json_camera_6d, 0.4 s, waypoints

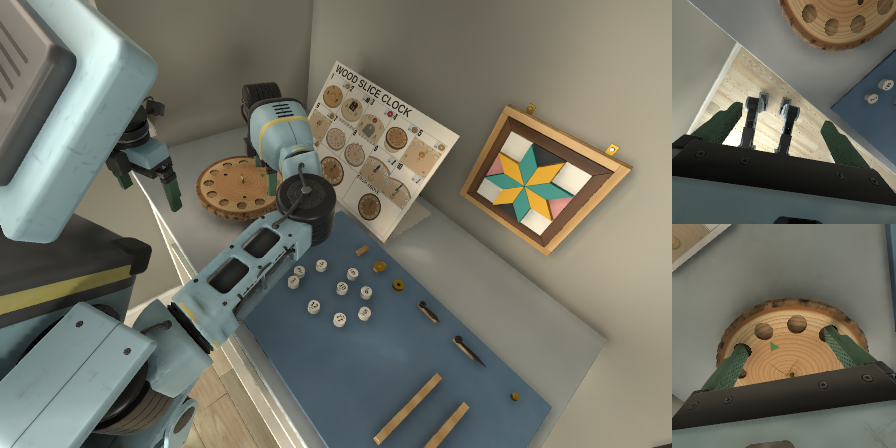R -184 -125 861, -13 67 73, 41 70 -58, 107. L -355 -60 633, -12 68 73, 91 37 -20, 110. Base. Camera 624, 12 -67 -73
{"right": {"position": [-0.184, -0.125, 0.861], "rotation": [0.902, -0.229, 0.367, 0.414, 0.702, -0.580], "gripper": 0.107}, "left": {"position": [-0.355, -0.060, 0.633], "rotation": [0.406, -0.635, 0.657, 0.906, 0.375, -0.197], "gripper": 0.110}, "base": [0.000, 0.000, 0.000]}

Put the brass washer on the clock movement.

{"right": {"position": [-0.139, -0.116, 0.821], "rotation": [0.888, -0.252, 0.384, 0.443, 0.694, -0.568], "gripper": 0.054}, "left": {"position": [-0.355, -0.060, 0.633], "rotation": [0.406, -0.635, 0.657, 0.906, 0.375, -0.197], "gripper": 0.110}, "base": [0.000, 0.000, 0.000]}
